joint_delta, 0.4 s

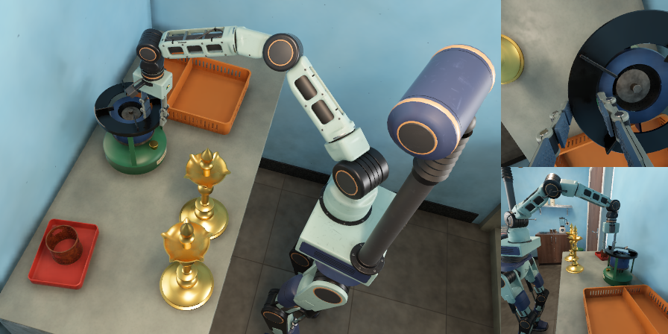R joints 23 56 45 65 -38 72 -74, 663 -8 235, 2 1 -100, 100 5 2, 43. Torso joints 435. Base. Camera 50 813 1417, 19 -55 -81, -89 -45 10

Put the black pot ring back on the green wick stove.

R501500500501500499500521
